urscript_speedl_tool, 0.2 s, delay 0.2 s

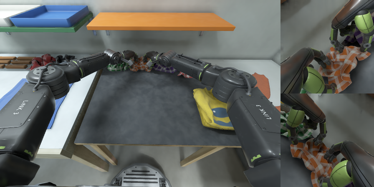R 50 431 641, -20 91 37, -43 -42 80, 45, tips 15 17 124, 23 77 125, 6 76 125, -10 40 66, -22 40 60. L -46 430 649, 21 91 36, -47 41 -78, 46, tips 15 -16 124, 24 -77 125, 6 -77 125, -10 -40 66, -21 -39 60. Base. Camera 470, 0 75 66, 100 0 0

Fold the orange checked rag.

speedl(in_tool([0.001, -0.009, 0.021, 0.00, 0.00, 0.00]), a=5) # right
rq_move(136) # right
set_thumb([0.000, 0.000, 0.000]) # right
set_index([0.000, 0.000, 0.000]) # right
set_middle([0.000, 0.000, 0.000]) # right
set_ring([0.000, 0.000, 0.000]) # right
set_little([0.000, 0.000, 0.000]) # right
speedl(in_tool([0.000, 0.005, 0.022, 0.00, 0.00, 0.00]), a=5) # left
rq_move(134) # left
set_thumb([0.000, 0.000, 0.000]) # left
set_index([0.000, 0.000, 0.000]) # left
set_middle([0.000, 0.000, 0.000]) # left
set_ring([0.000, 0.000, 0.000]) # left
set_little([0.000, 0.000, 0.000]) # left
set_base([0.000, 0.000, 0.00])
